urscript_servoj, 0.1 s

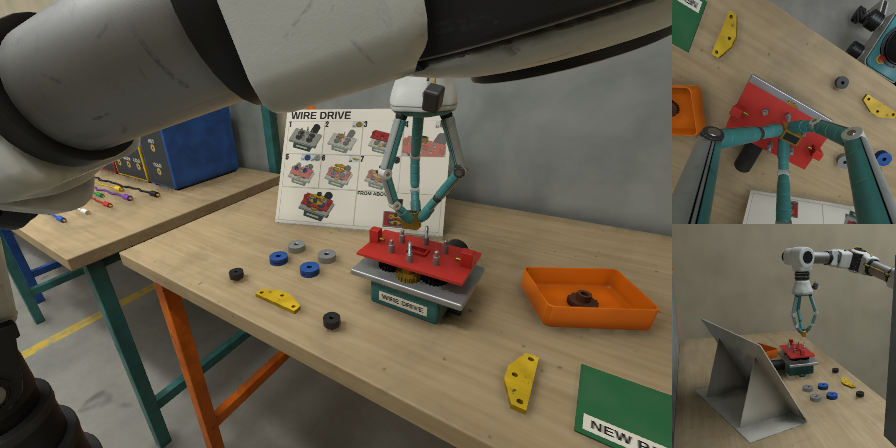R joints -22 106 36 101 -75 94 112, 457 -419 989, -1 0 -100, 3 100 0, 9, tips 0 -8 197, 11 6 199, -11 5 199. Torso joints 269. Base. Camera -4 -593 1205, 74 52 -42, 55 -83 -5
servoj([-0.3888, 1.8579, 0.6230, 1.7568, -1.3070, 1.6376, 1.9462])
rq_move(242)
set_thumb([0.000, -0.008, 0.197])
set_index([0.011, 0.006, 0.199])
set_middle([-0.011, 0.005, 0.199])
set_torso([0.269])
set_base([0.000, 0.000, 0.0000])

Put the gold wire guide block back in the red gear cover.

servoj([-0.4544, 1.9129, 0.6167, 1.6978, -1.2893, 1.5569, 1.9249])
rq_move(255)
set_thumb([0.000, -0.002, 0.196])
set_index([-0.004, 0.000, 0.194])
set_middle([0.004, 0.000, 0.194])
set_base([0.000, 0.000, 0.0003])
